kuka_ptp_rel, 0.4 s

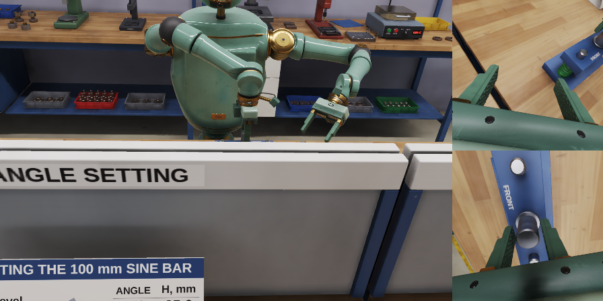R joints 125 -10 -124 70 153 -80 173, 490 73 148, 0 0 -100, 100 7 0, 37. L joints 47 85 -44 118 -87 41 -35, 496 307 162, 57 -57 -59, -71 -70 0, 80. Torso joints 310. Base. Camera 1632 -77 806, -85 7 -53, 5 100 4

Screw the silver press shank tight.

R: PTP_REL {A1 -5.97, A2 3.12, A3 9.02, A4 0.14, A5 -8.90, A6 -7.64, A7 -32.02}
L: PTP_REL {A1 -0.04, A2 0.06, A3 0.00, A4 0.00, A5 0.13, A6 -0.06, A7 -0.09}
